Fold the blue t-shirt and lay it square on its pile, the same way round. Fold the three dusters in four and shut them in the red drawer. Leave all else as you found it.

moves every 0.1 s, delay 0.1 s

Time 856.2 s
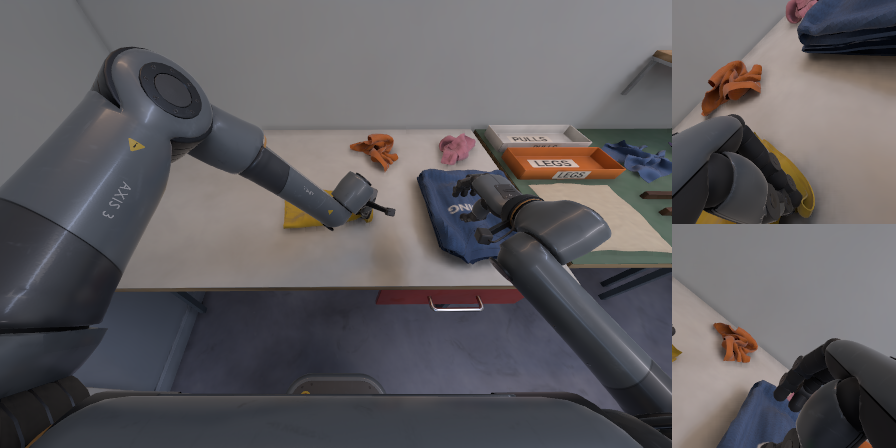C552 R573600342498591542495458590040t517518624i526575625m506575624r485575621e612596222 L521637366501600503466503406000t513457623i523457622m506447625r487452621e450531311 E500552

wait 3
L500501500
L500498500
L500496499
L500495499
L500494499
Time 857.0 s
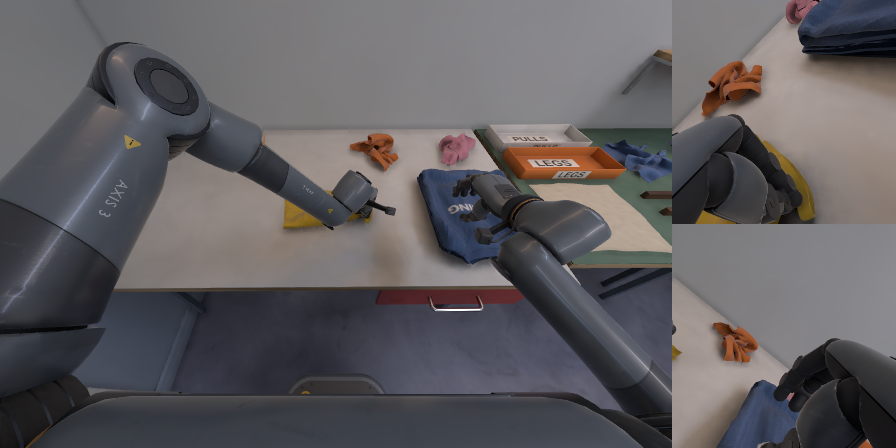C552 R573600342498591542495458590040t517518624i526575625m506575624r485575621e612596222 L521635365501600502466502406000t513455623i523457622m506447626r487452621e450530310 E500552

L500494499
L499496500
hold
L500500500
hold
L500500498500501500500
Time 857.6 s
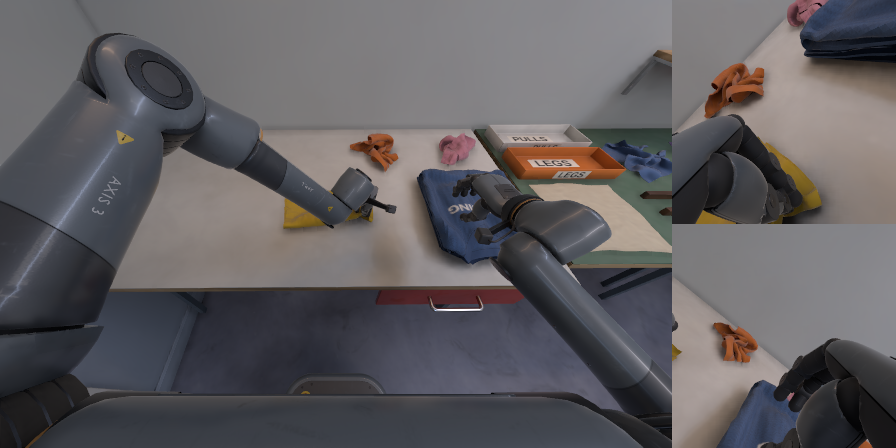C552 R573600342498591542495458590040t517518624i526575625m506575624r485575621e612596222 L521634365501600502466502406000t513455623i523457622m506447626r487452621e450528310 E500552

L499501489500507500500
L498502478500513500500
L496502474500516500500
L495501474500516500500
L494500474500516500500e480497498
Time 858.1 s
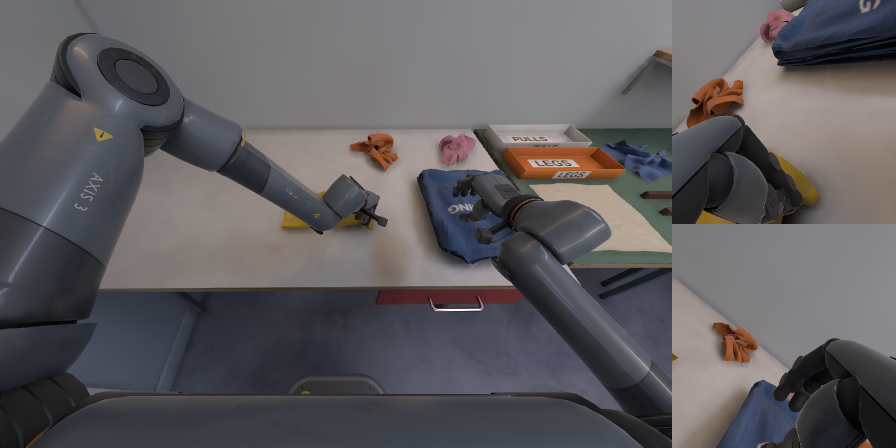C552 R573600342498591542495458590040t517518624i526575625m506575624r485575621e612596222 L520635356501600502449502414000t513454622i523457622m506446626r487452621e444528310 E500552

L492500474500516500500m500516491
L490500476500516500500
L488500476499516500500
L486500477499517500500
L485500478500517500500
